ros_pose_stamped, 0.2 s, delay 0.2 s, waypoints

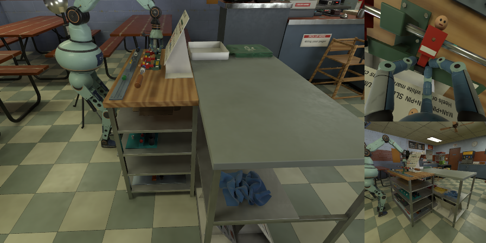R 526 -139 910, -5 -14 -99, 13 98 -14, 20, tips 0 -28 147, 16 8 143, -1 8 142. Base. Camera 662 -1657 1332, 3 83 -56, 100 -3 0
pose: {position: {x: 0.5261, y: -0.1385, z: 0.9100}, orientation: {x: -0.064, y: -0.995, z: 0.071, w: 0.020}}
gripper: {position: 0.0203}
thumb: {thumb_x: 0.0000, thumb_y: -0.0282, thumb_z: 0.1465}
index: {index_x: 0.0161, index_y: 0.0079, index_z: 0.1429}
middle: {middle_x: -0.0014, middle_y: 0.0082, middle_z: 0.1423}
base: {forward: 0.0000, left: 0.0000, turn_left: 0.000}

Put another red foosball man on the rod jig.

pose: {position: {x: 0.5265, y: -0.1388, z: 0.9319}, orientation: {x: -0.064, y: -0.995, z: 0.070, w: 0.014}}
gripper: {position: 0.0471}
thumb: {thumb_x: 0.0000, thumb_y: -0.0289, thumb_z: 0.1470}
index: {index_x: 0.0248, index_y: 0.0142, index_z: 0.1466}
middle: {middle_x: -0.0316, middle_y: 0.0168, middle_z: 0.1467}
base: {forward: 0.0000, left: 0.0004, turn_left: 0.000}
